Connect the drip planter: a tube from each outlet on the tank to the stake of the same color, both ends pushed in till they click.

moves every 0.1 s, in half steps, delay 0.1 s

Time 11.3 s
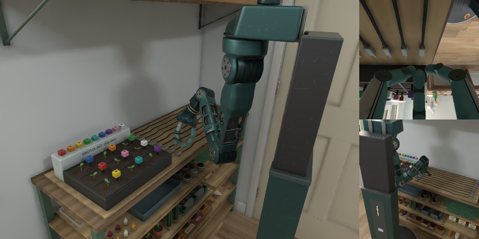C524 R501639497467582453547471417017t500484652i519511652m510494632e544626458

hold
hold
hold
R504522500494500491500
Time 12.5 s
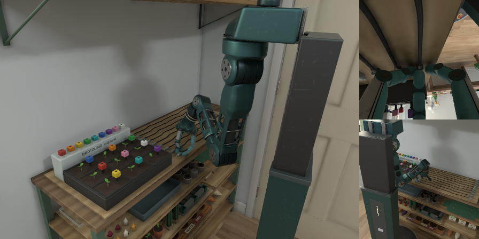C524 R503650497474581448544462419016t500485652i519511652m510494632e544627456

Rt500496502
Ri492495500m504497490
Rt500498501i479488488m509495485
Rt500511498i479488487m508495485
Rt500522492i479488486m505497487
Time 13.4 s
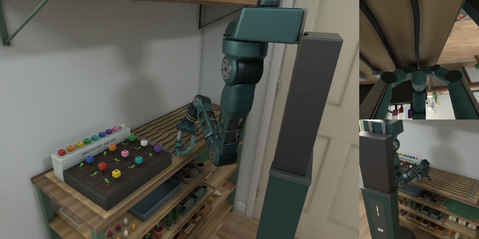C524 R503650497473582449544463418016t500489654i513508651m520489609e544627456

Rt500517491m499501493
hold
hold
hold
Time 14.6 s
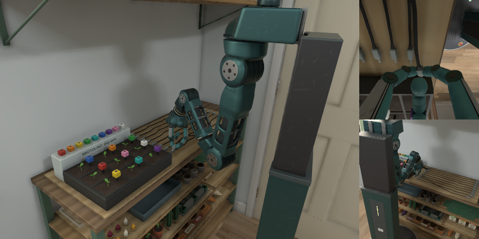C524 R496639495490599487543492410016t500488654i513508651m518489599e541627452

R474458459557510475500
R473464450556510473500
R467470446555508471500
R464476448554508467500
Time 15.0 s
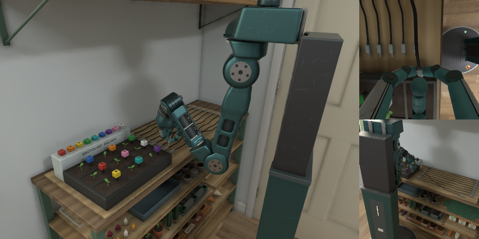C524 R491631489506597524538520410016t500488654i513508651m518489599e536627446

R461480451553508465500
R460482456552508464500
R463484461550506463500
R468488470539504469500
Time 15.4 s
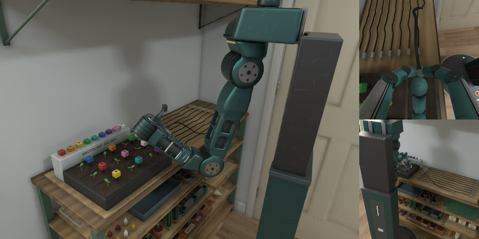C524 R483624478532571562543548423016t500488654i513508651m518489599e528625440

R476494479530504477500
R487498490516502487500
hold
hold
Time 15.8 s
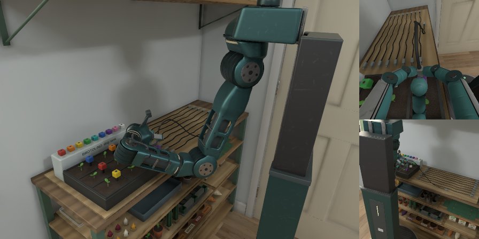C524 R478622473545548575550556434016t500488654i513508651m518489599e522623436

hold
hold
R498510501502500499500
R498520501503500497500
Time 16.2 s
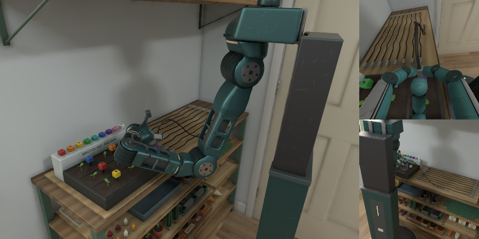C524 R478622473545548575550556434016t500488654i513508651m518489599e522623436

R498522501
R500520500
R500522500
R500524500
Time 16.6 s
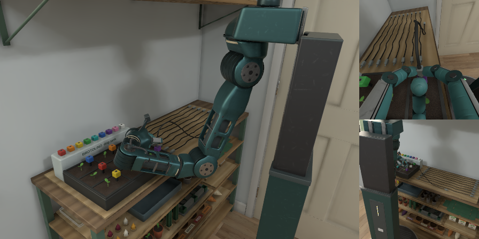C524 R478626473546546576551556435016t500488654i513508651m518489599e522623436

R501518502
hold
R501504502
R501496502
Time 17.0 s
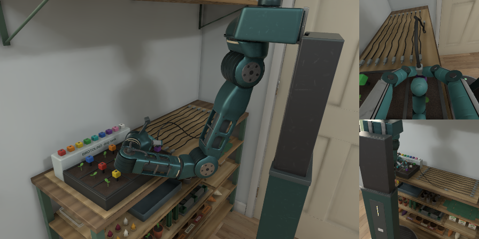C524 R478628473546546576551556435016t500488655i513507650m518489599e523623436

R501496502
hold
hold
Rt500486500i510506499m497502513
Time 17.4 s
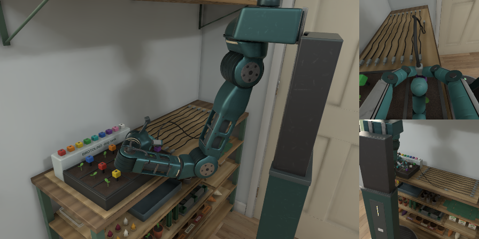C524 R478628473546547576551556435016t500488655i513507650m518489599e523624436

Rt500482501i510506498m496503515
Ri510506498m496502514
Ri506504501m497502511
Rt500498500i500500503m498501510
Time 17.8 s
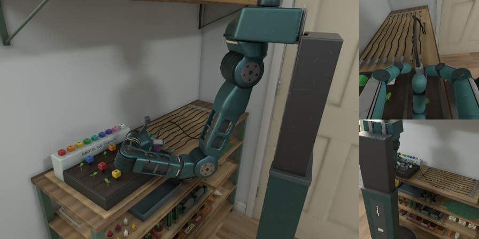C524 R478628474546547576551556435030t500472655i521512648m515491613e523624436

Ri497498504m498501510
Rm498501509
Rm497502509
hold
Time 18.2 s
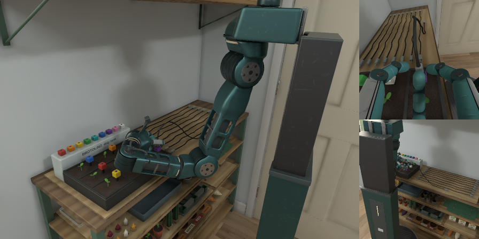C524 R478628473546547576551556435029t500470655i520512652m513493626e523624436

hold
hold
hold
Rt500483499
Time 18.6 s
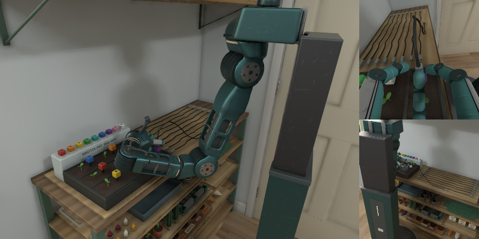C524 R478628473546547576551556435026t500470656i519511652m510494632e523624436

Rt500493497
Rt500511497
hold
Rt500511499
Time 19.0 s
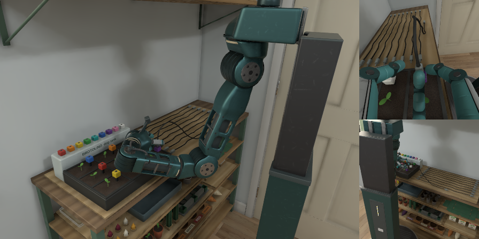C524 R478628473546547576551556435032t500462654i519511652m510494632e523624436

hold
hold
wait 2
R503486501495500498500
R503474503489500494500
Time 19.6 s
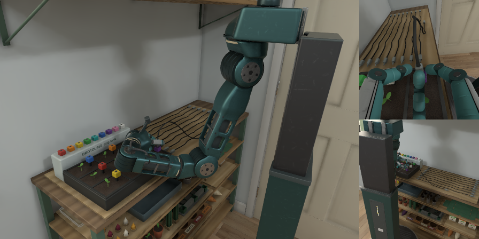C524 R478628473546547576551556435022t500476652i519511652m510494632e523624436

R503472503488500492500
R505478502489500494500
R503486503
hold
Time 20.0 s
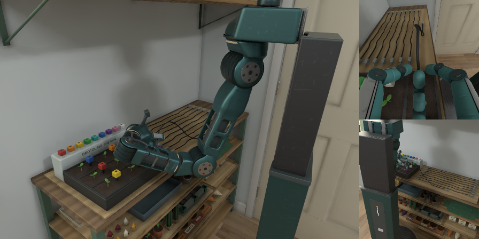C524 R479623474548551572554548431022t500476652i519511652m510494632e521623436

R500500500
hold
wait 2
Rt500521496i485491496
Rt500523495i479488488
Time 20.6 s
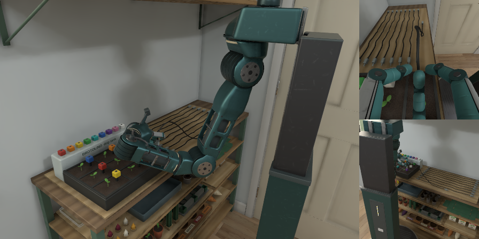C524 R479622474548551571554548430022t500476652i519511652m510494632e521623436

Rt500521494i479488487
Rt500517493i480489485
Rt500525486i481489484
Rt500526484
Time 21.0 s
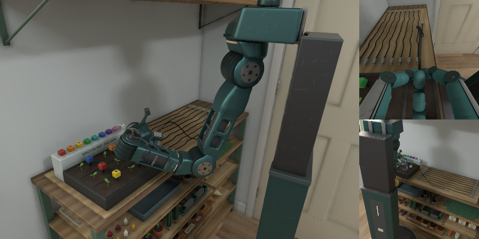C524 R479622474548551572554548430003t500493651i508505648m510494632e521623436

Ri480488483
Rt500521485i479488482
Rt500521486i478488482
hold
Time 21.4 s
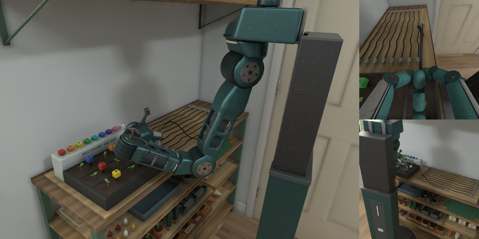C524 R479622474548551572554548430001t500496651i509505649m510494632e521623436

hold
hold
hold
R503504501
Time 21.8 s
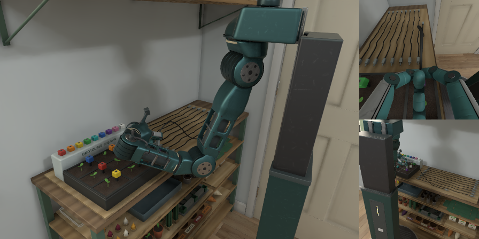C524 R479622474548551572554548431001t500497651i509505649m510494632e521623436

R503506503
R503510503
R503514503
R503518501497502499500
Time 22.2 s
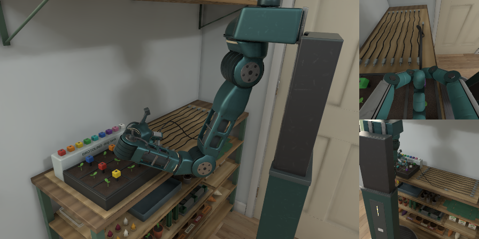C524 R479622474547550572554548431001t500497651i509505649m510494631e521623437

R503522501
R503526501
R503530501
hold
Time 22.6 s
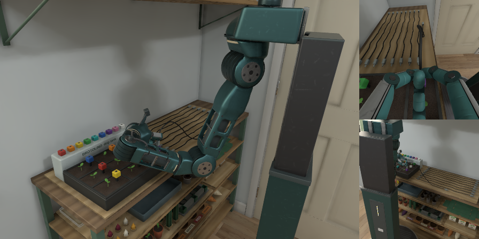C524 R478622474548550572553549431001t500496651i509505649m510494631e521623437

R505528502
R506522504
hold
hold
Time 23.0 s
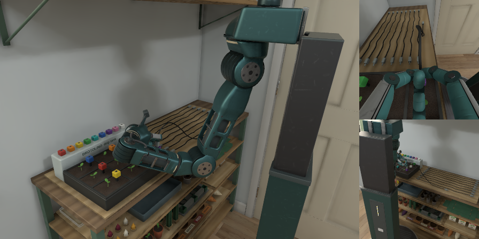C524 R478623474548550572554549431001t500496651i509505649m510494631e521623436

R506516504
R504510505
R502504506
R502498506
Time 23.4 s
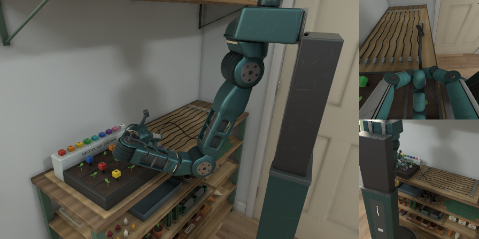C524 R478623474548550572553548430001t500497651i509505649m510494631e521623436

R504496505
hold
hold
hold
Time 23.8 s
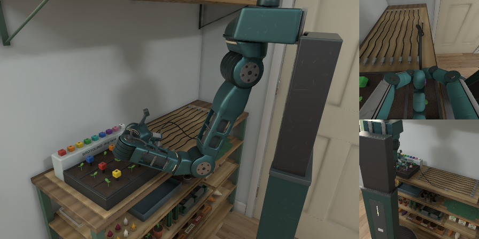C524 R478623474548551571553547430000t500497651i509505649m511494631e520623437

Rt500516490i482489486
Rt500476507i510506498
Rt500471508
Rt500472507i510506498
Rt500489500i509505502
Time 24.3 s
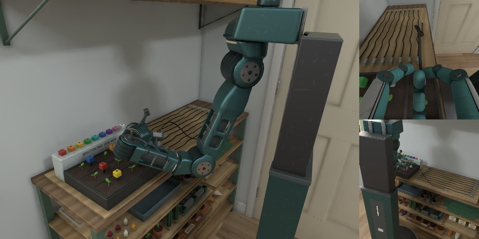C524 R479623475548551571553547430021t500475658i516509647m510494632e521623437

Rt500508496i503502504
Rt500514495i499500504
Rt500511497i498499504
Ri498499502
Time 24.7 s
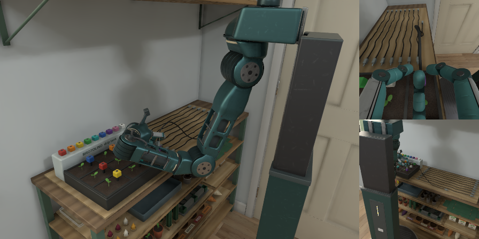C524 R479623475548551571553547430020t500480654i520512651m510494632e521623437

Rt500502499
hold
hold
R481482490495496513500
R462462487486492529500
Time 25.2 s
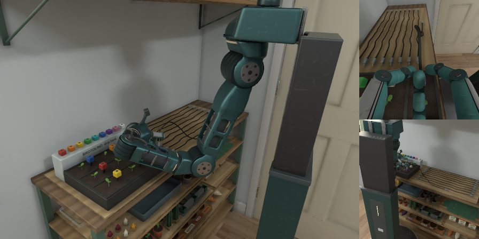C524 R478623475548552571553547430017t500484652i519511652m510494632e521623437

R449450508474494543500
R452450535463496552500
R468460548459492553500
R489474552459484553500
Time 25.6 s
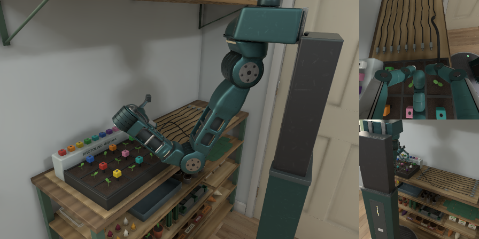C524 R467613477523578558540547421017t500484652i519511652m510494632e512619437

R503486566461478553500
R512494583463476547500
R521512595465478536500
R532534595464480523500
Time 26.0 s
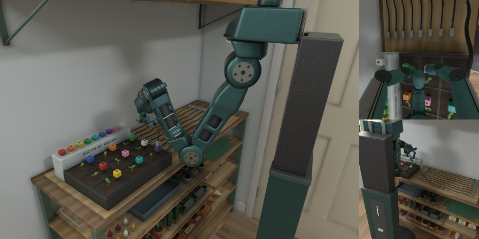C524 R467611489489592536537538415017t500484652i519511652m510494632e514621449

R543556584460484514500
R550572570454488510500
R551586551445492509500
R550592533439494510500
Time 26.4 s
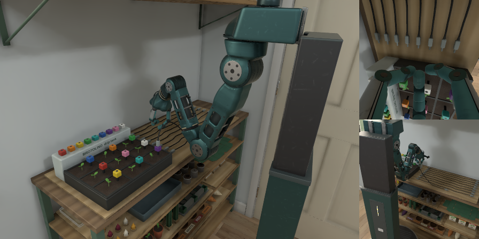C524 R476624508474596500544512411017t500484652i519511652m510494632e526623463

R544590519437498510500
R538584504437500510500
R543558483457500507500
R552530468480500504500
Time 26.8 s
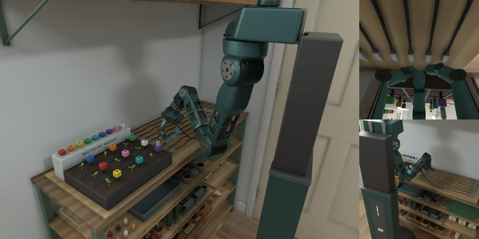C524 R485642510467584457546475415017t500484652i519511652m510494632e536623468

R551512462
R544506465
R526502479
R509502494
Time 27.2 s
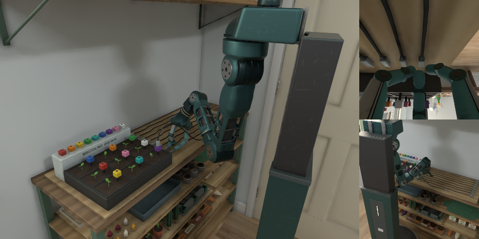C524 R495645502466582454546472416017t500484652i519511652m510494632e542626461

hold
hold
hold
R498502501495500493500
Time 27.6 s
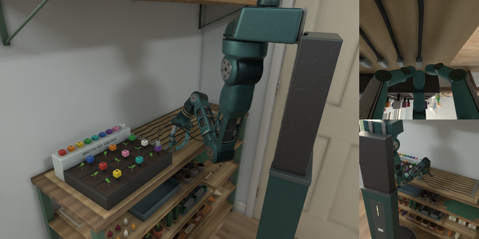C524 R495645502467582454547472416017t500484652i519511652m510494632e542626460

R494504502490500487500
R493510503490502487500
R496516502493502492500
R500518500497500497500
